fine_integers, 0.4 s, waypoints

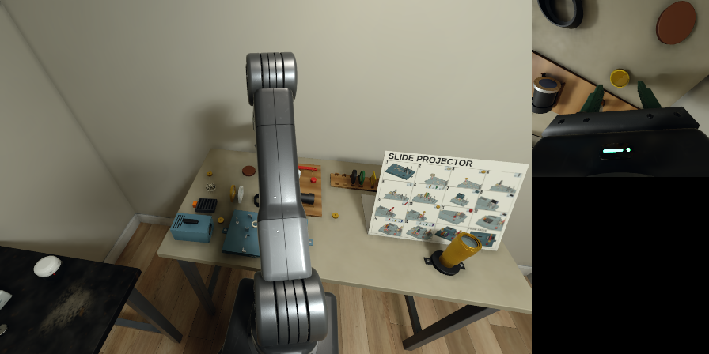R 657 90 62, -1 0 -100, 77 64 -1, 62. Base. Camera -87 15 751, 70 12 -70, 17 -99 0
65657,8950,6234,-13318,-28399,97,6154,0,0,0

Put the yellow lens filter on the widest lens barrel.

65476,8870,1697,-13320,-28398,95,6154,6,-7,0
